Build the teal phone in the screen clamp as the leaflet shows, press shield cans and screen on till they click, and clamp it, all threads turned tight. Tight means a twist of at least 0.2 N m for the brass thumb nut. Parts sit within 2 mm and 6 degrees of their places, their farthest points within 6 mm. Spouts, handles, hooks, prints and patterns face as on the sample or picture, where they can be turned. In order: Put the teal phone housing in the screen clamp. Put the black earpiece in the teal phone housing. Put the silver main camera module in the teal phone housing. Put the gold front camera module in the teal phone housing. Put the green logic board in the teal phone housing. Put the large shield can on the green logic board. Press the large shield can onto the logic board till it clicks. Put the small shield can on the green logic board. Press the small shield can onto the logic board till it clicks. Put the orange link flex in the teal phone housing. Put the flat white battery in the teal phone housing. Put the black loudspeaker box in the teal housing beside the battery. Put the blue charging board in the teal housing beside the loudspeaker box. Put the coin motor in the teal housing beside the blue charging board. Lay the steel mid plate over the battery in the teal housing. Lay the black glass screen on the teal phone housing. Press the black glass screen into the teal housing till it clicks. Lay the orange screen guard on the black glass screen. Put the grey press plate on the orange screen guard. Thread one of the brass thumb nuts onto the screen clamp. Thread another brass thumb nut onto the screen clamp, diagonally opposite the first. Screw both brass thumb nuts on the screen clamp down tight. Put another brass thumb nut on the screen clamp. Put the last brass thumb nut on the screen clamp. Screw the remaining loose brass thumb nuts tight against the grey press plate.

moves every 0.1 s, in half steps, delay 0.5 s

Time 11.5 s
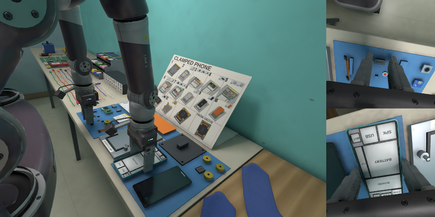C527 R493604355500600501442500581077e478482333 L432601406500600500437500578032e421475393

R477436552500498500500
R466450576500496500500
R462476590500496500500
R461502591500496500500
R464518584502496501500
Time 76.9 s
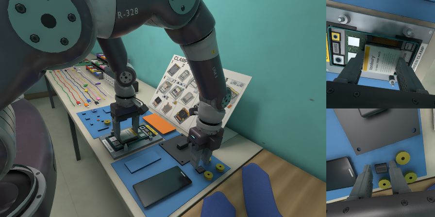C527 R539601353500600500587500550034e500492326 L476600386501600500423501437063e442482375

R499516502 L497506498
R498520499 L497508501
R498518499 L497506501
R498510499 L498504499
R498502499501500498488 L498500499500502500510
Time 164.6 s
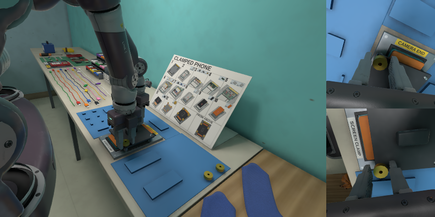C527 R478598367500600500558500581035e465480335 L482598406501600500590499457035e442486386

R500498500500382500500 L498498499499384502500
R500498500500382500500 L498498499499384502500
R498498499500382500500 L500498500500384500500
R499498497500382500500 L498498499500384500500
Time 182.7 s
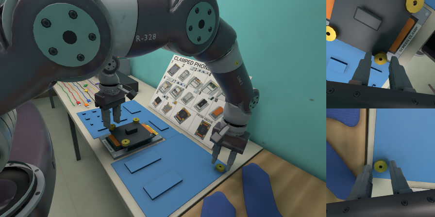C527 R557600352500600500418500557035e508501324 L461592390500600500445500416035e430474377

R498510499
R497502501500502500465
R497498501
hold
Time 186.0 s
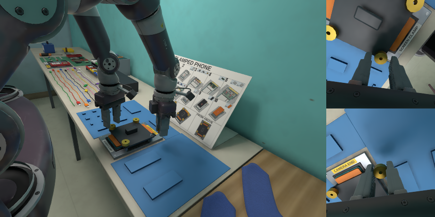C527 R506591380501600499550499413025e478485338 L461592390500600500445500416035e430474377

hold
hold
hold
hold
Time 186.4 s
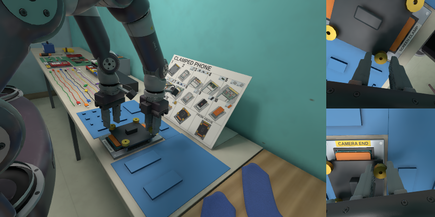C527 R499594383501600500577499437025e476488341 L461592390500600500445500416035e430474377

R500498500
R501498498
R501498498
hold
hold
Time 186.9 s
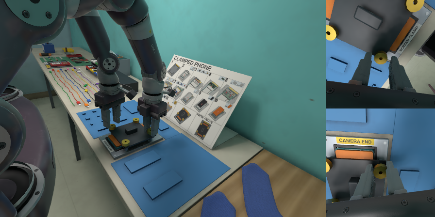C527 R499596383501600500579500439025e476488341 L461592390500600500445500416035e430474377

R498502499500498500500 L498508499
R500504500 L499518497
R500506500 L499520497
R499506497 L498518499501498498500
L498510499
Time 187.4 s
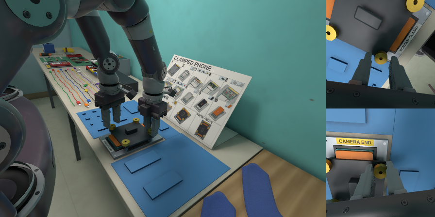C527 R499596384501600500579500438025e476488341 L461592390500600500445500416035e430474377

L498504499500500500464
hold
hold
hold
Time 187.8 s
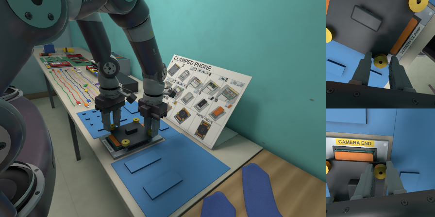C527 R499597384500600500579500439024e476489342 L461596390500600500445500416035e432476377

R499502497500508500500 L499498497500508500500
R499502497500546500500 L499498497500546500500
R499502497501586498500 L499498497500586500500
R499502497500606500500 L499498497500604500500
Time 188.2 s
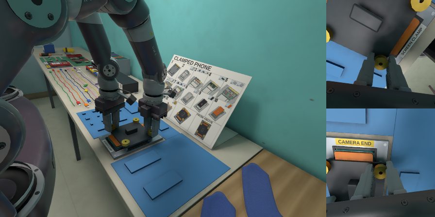C527 R499597384500600500579500439024e476489342 L461597390500600500446500416026e433477378

R498502499500610500500 L499498497500608500500
R498502499500610500500 L499498497500610500500
R498502499500610500500 L499498497500610500500
R498502499500610500500 L499498497500610500500
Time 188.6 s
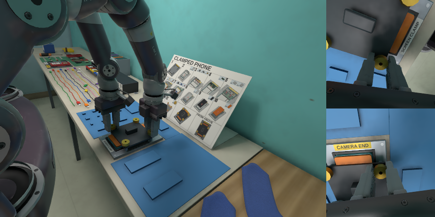C527 R499597384500600500556500417024e476489342 L461597390500600500421500438026e433477378

R500502500500610500500 L499498497500610500500
R500502500500610500500 L497498498500610500500
R500502500500610500500 L497498498500608500500
R500502500500612500500 L497498498499608502500
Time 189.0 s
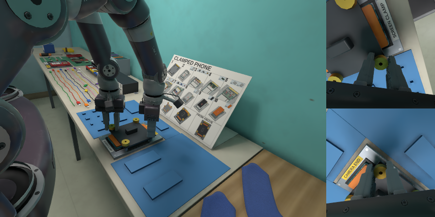C527 R499597383501600500478500402024e476489342 L461597390500600501401500515026e433477378

R500502500500612500500 L497498498499610502500
R502502501500610500500 L497498498500610500500
R502502501500610500500 L497498498500608500500
R503502499500610500500 L497498498500608500500
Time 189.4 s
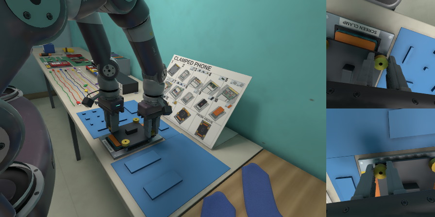C527 R499597383501600500420501441024e476489342 L462597390501600501435500576026e433477378

R503502499500606500500 L496498500502604501500
R503502499500584500500 L497498501502582501500
R503502499501556498500 L497498501502556501500
R503502499501528498500 L497498501502528501500
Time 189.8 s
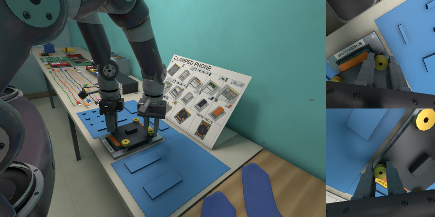C527 R499597383500600500404500529024e476489342 L462597390501600500521500598026e433477378

R503502499500510500500 L497498501502510501500
hold
hold
R504502498501500498511 L497498501500498500510
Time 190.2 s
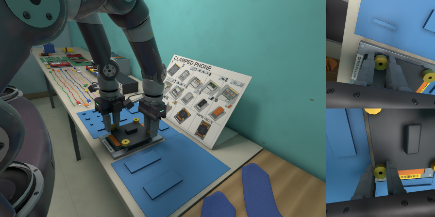C527 R499597383500600500435500576024e476489342 L462597389501600500571500571026e433477378

L497498501500498500509
R501502498
hold
R497498498500492500500 L498498496500492500500
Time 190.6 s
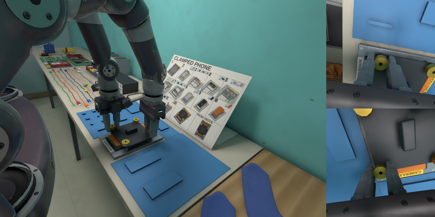C527 R499597383500600500441500581024e476489342 L462597389500600500577500564026e434477378

R497498498500450500500 L498498499500452500500
R498498499500406500500 L500498500500410500500
R498498499500386500500 L498500499500390500500
R498498499500382500500 L498500499500386500500
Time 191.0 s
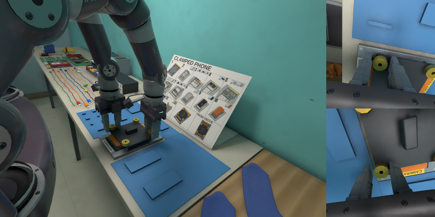C527 R499598383501600500441500581035e476489342 L461597390500600500576500565035e433477378

R498498499500382500500 L498498499500384500500
R498498499500382500500 L499498497500384500500
R498498499500380500500 L499498497500386500500
R499498497500380500500 L498498499500386500500
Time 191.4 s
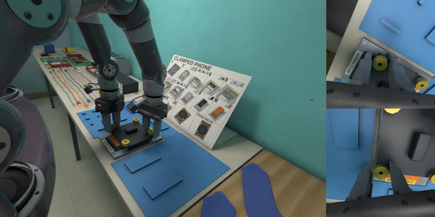C527 R499598383501600500407500536035e476489342 L461597390501600500530500595035e433477378

R499498497501382498500 L498498499500386500500
R498498499501382498500 L500500500500384500500
R498498499500382500500 L501500498500384500500
R500498500500380500500 L499498497500386500500
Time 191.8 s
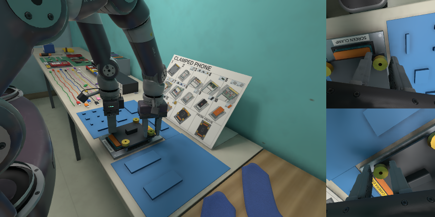C527 R499597383500600500408500460035e476489342 L461597390500600500456500590035e433477378

R501498498500380500500 L498498499500386500500
R499498497500384500500 L498498499500388500500
R498498499500402500500 L498498499501404498500
R498498499501422498465 L499498497501424498465
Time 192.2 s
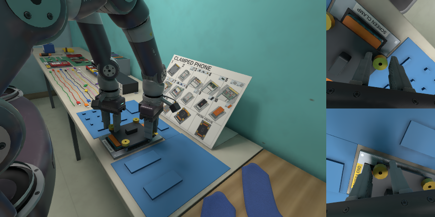C527 R499597383500600500484500401035e476489342 L461597390500600500401500515035e434477378

R498498499501456498500 L499498497500456500500
R498498499500484500500
R499498497
R499498497500508500500 L498498499500508500500
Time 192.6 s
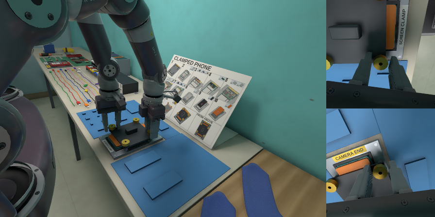C527 R499597383500600500563500422035e476489342 L461597390500600500420500440035e433477378

R499498497500550500500 L498498499500546500500
R499498497500596500500 L498498499500588500500
R499498497500616500500 L498498499500608500500
R499498497500618500500 L498498499500610500500
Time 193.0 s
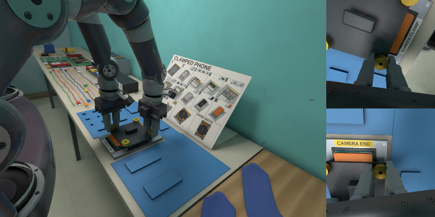C527 R499597384501600500577499436025e476489342 L461597390500600500434500425025e433477378

R499498497500618500500 L498498499500610500500
R498498499500618500500 L498498499500610500500
R498498499500618500500 L498498499500610500500
R498498499500618500500 L498498499500612500500
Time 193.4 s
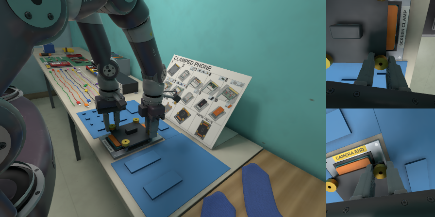C527 R499597384501600500539500408025e476489342 L461597390500600500408500461025e433477378

R498498499501620498500 L498498499500612500500
R498498499501620498500 L498498499500610500500
R498498499500620500500 L498498499500610500500
R498498499500618500500 L498498499500612500500
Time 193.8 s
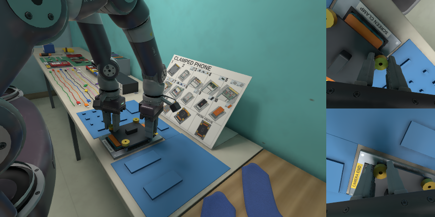C527 R499597383500600500444500417025e476489342 L461597390500600500413500550025e433477378

R498498499500618500500 L498498499500612500500
R500498500500616500500 L497498501500608500500
R501498498501602498500 L497498501500592500500
R501498498501578498500 L497498501500572500500
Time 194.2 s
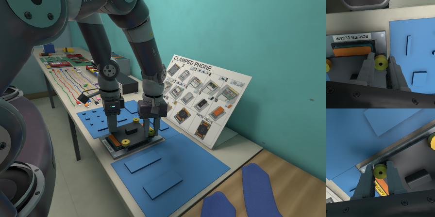C527 R499597383501600500402501480025e476489342 L461597390500600500469500595025e434477378

R501498498500544500500 L497498501500542500500
hold
hold
hold
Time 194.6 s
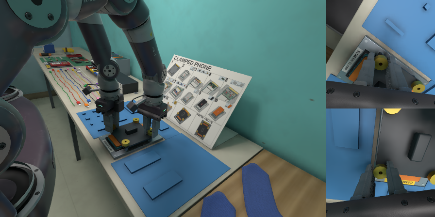C527 R499597383500600500421500562025e476489342 L461597390500600500547500588025e434477378

R501498498501500498510 L497498501502500501510
hold
hold
hold
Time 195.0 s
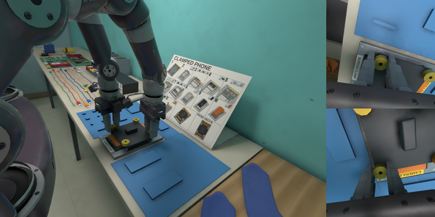C527 R499597383500600500441500581025e476489342 L461597390500600500568500573025e433477378

R497498498500472500500 L499500497500474500500
R497498498500426500500 L499500497500430500500
R498498499500394500500 L498498499500400500500
R500498500500382500500 L498498499500392500500
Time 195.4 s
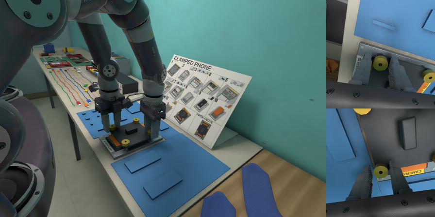C527 R499597383501600500442500581035e476489342 L461597390500600500568500573035e434477378

R500498500500382500500 L498498499500390500500
R499498497500382500500 L498498499501390498500
R499498497500380500500 L498498499501390498500
R498498499500380500500 L499498497500390500500
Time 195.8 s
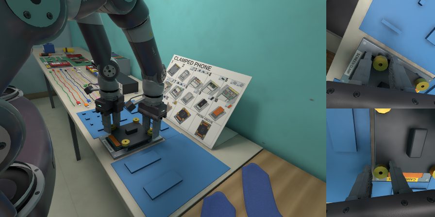C527 R499597383501600500411500546035e476489342 L461598390500600500530500595035e434477378

R498498499501382498500 L501498498500390500500
R498500499501382498500 L500500500500390500500
R499498497500382500500 L498500499500390500500
R499498497500382500500 L498498499500390500500
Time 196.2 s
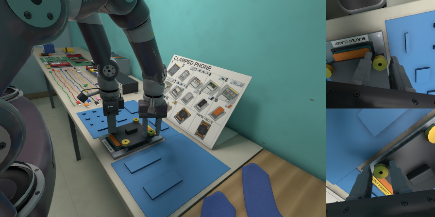C527 R499597383500600500404500470035e476489342 L461597390500600500460500592035e433477378

R498498499500382500500 L499498497500388500500
R498498499501382498500 L499498497501388498500
R498498499501392498500 L498498499501400498500
R499498497500410500500 L498498499500418500500
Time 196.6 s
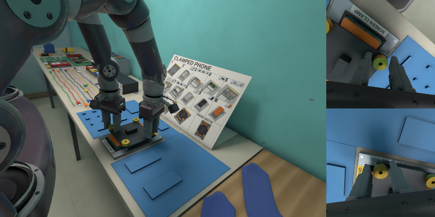C527 R499597383500600500463501407035e476489342 L461598390500600500405500533035e434477378

R499498497500440500465 L498498499500444500465
R500498500500474500500 L499498497500476500500
L499498497
hold
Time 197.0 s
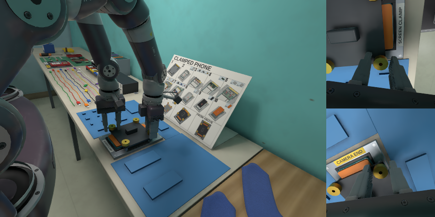C527 R499597383501600500556500417035e476489342 L461597390500600500416500446035e433477378

R501498498500528500500 L499498497500526500500
R501500498500574500500 L499498497500570500500
R501500498501606498500 L499498497500600500500
R501500498501618498500 L499498497500610500500
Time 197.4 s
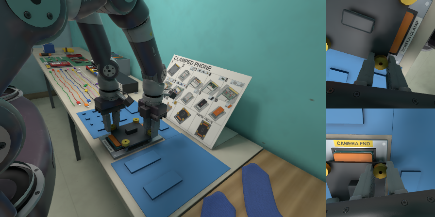C527 R499597383500600500576500435026e476489342 L461597390500600500433500426025e433477378

R501500498500620500500 L499498497500610500500
R499500497500620500500 L499498497500610500500
R499500497500620500500 L499498497500612500500
R499500497500622500500 L497498498500612500500
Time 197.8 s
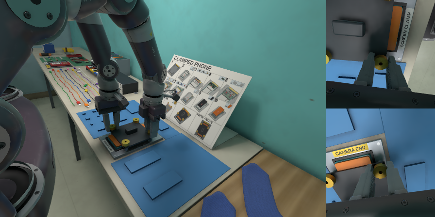C527 R499597383500600500539500408026e476489342 L461597390500600500408500462025e433477378

R499500497500620500500 L497498498500610500500
R499500497500618500500 L497498498500610500500
R499498497500618500500 L497498498500610500500
R499500497500620500500 L497498498500610500500
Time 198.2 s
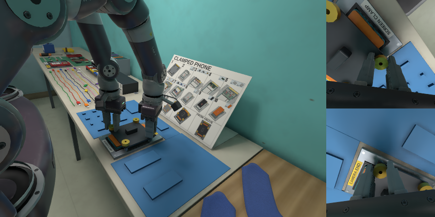C527 R499597384500600500453500412026e476489342 L461598390500600500409500542025e434477378

R499500497500620500500 L496498500500610500500
R499500497500618500500 L496498500502610501500
R499500497500608500500 L496498500502600501500
R499498497500590500500 L497498501502582501500
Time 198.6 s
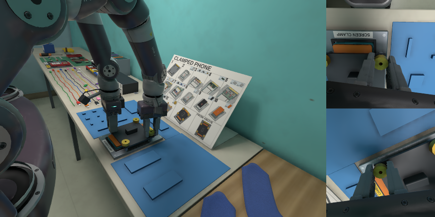C527 R499597384500600500405501470026e476489342 L462598390501600500460500592025e434477378

R499498497500560500500 L497498501502556501500
R499498497500526500500 L497498501500526500500
hold
hold
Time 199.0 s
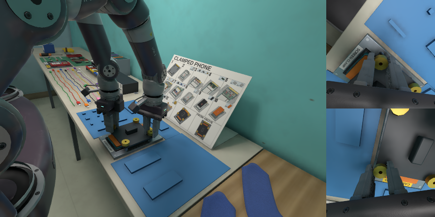C527 R499597384501600500422500562026e476489342 L462598390501600500547500588025e434477378

R499498497500500500500
hold
hold
R499498497500498500510 L497498501502498501510
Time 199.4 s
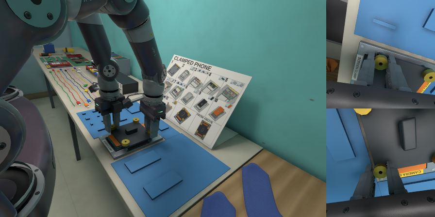C527 R499597384500600500441500581026e476489342 L462598389501600500568500573025e434477378

R499498497500498500509
L497498501
R498500499500500500500 L498498499500500500500
R498500499500474500500 L498500499500476500500
R498498499500426500500 L500500500500430500500
R498498499500392500500 L500498500500400500500
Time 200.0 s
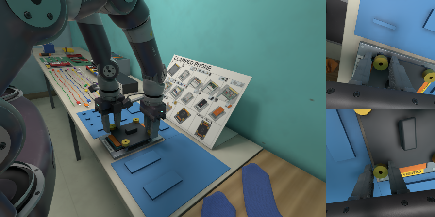C527 R499597383500600500441500581036e476489342 L461598390500600500568500573035e434477378

R498498499500382500500 L499498497500392500500
R499498497500382500500 L499498497500390500500
R499498497500382500500 L498498499500390500500
R498498499500382500500 L498498499500390500500
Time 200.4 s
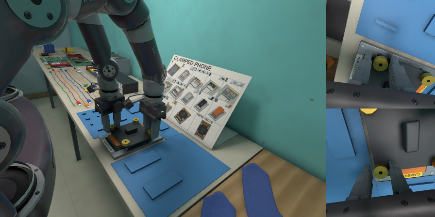C527 R499597383500600500423500564035e476489342 L461598390500600500549500587035e434477378

R498498499501380498500 L498498499500388500500
R500498500501380498500 L498498499500388500500
R499498497500382500500 L499498497500390500500
R499498497500382500500 L499498497500390500500
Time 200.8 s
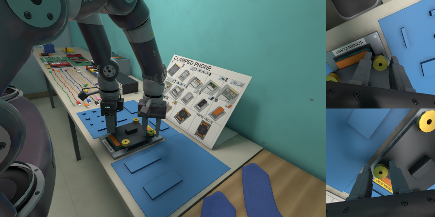C527 R499597383500600500402500481035e476489342 L461598390500600500470500595035e434477378

R498498499500380500500 L498498499500390500500
R498498499500380500500 L498500499501390498500
R498498499500382500500 L500500500501390498500
R499500497500394500500 L499498497500400500500
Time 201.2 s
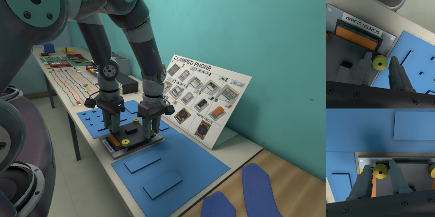C527 R499597383501600500453500412035e476489342 L461598390500600500409500542035e434477378

R501500498500416500500 L499498497500422500500
R500498500500446500465 L498498499500450500465
L498498499500478500500
R499498497501494498500
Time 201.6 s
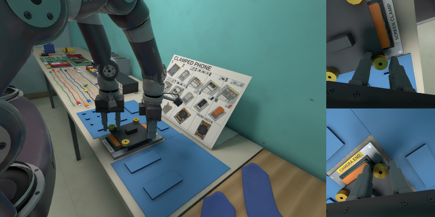C527 R499597383500600500539500408035e476489342 L461598390500600500408500462035e434477378

hold
R499498497500528500500 L498498499500526500500
R499498497500576500500 L498498499500568500500
R499498497500606500500 L498498499500600500500
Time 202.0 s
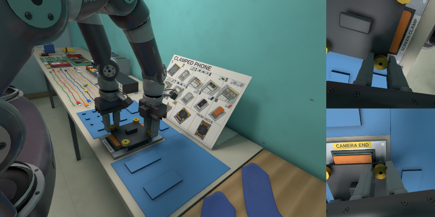C527 R499597384500600500574499432025e476489342 L461598390500600500430500429026e434477378

R499498497500616500500 L498498499500610500500
R499498497500620500500 L498498499500610500500
R498498499500620500500 L498498499500610500500
R498498499500618500500 L498498499500610500500
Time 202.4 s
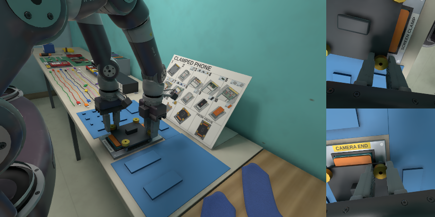C527 R499597384501600500555500416025e476489342 L461598390500600500416500446025e434477378

R498498499500618500500 L498498499500612500500
R498498499501618498500 L498498499500610500500
R498498499501620498500 L498498499500610500500
R498498499500620500500 L498498499500612500500
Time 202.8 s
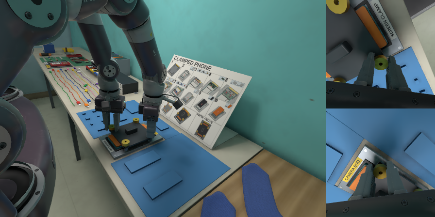C527 R499598383501600500481500402025e476489342 L461598390500600500401500515025e434477378

R498498499500618500500 L497498498500612500500
R498498499500618500500 L498498499500610500500
R500498500500618500500 L497498501500610500500
R500498500500606500500 L497498501500598500500
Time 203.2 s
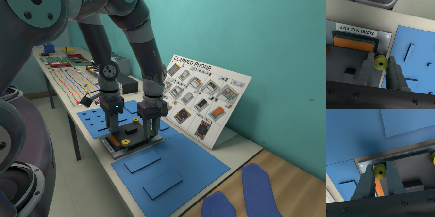C527 R499598383501600500407501463025e476489342 L462598390500600500453500588025e434477378

R500498500501584498500 L497498501500578500500
R501498498501554498500 L497498501500550500500
R501498498500524500500 L497498501500522500500
hold
